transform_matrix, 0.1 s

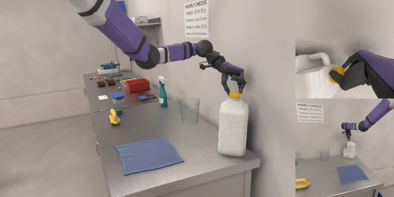R 623 103 279, -4 -46 -89, 100 -5 -2, 19, tips 46 31 117, 21 71 123, 3 60 123, -8 29 64, -17 31 56. Base. Camera -23 -741 579, 26 92 -29, 95 -30 -8
matrix: 0.035 0.999 -0.035 0.623 0.888 -0.047 -0.458 0.103 -0.459 -0.016 -0.888 0.279; gripper: 0.019; thumb: 0.046 0.031 0.117; index: 0.021 0.071 0.123; middle: 0.003 0.060 0.123; ring: -0.008 0.029 0.064; little: -0.017 0.031 0.056
base: 0.000 0.000 0.000

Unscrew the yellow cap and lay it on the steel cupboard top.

matrix: -0.085 0.996 0.038 0.626 0.887 0.092 -0.452 0.104 -0.453 -0.005 -0.891 0.283; gripper: 0.006; thumb: 0.024 0.069 0.099; index: 0.021 0.051 0.118; middle: 0.005 0.038 0.111; ring: -0.008 0.029 0.062; little: -0.017 0.031 0.057
